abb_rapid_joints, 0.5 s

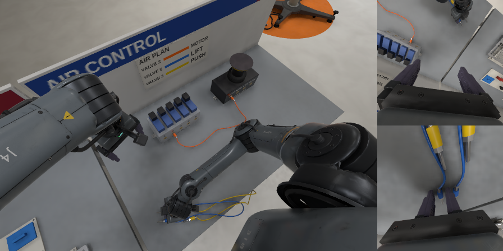R joints 21 27 -81 99 -24 -57 60, 274 10 17, 23 25 -94, -73 68 1, 29. L joints 127 -12 -127 88 -45 37 -167, 455 -86 397, 0 0 -100, 0 100 0, 94. Torso joints 604. Base. Camera 197 -50 896, 26 -35 -90, -80 -59 0
T_ROB_R: MoveAbsJ [20.9,26.9,-81.2,99.5,-24.3,-56.8,60.4], vmax, fine, tool0;
T_ROB_R: g_MoveTo 28.5;
T_ROB_L: MoveAbsJ [126.8,-11.7,-126.9,88.2,-45.5,37.1,-167.2], vmax, fine, tool0;
T_ROB_L: g_MoveTo 94.0;
Set_torso [603.8];
Set_base [0.0,0.0,0.0];

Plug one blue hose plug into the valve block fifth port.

T_ROB_R: MoveAbsJ [21.2,27.2,-82.0,99.7,-22.8,-56.5,59.9], vmax, fine, tool0;
T_ROB_R: g_MoveTo 2.1;
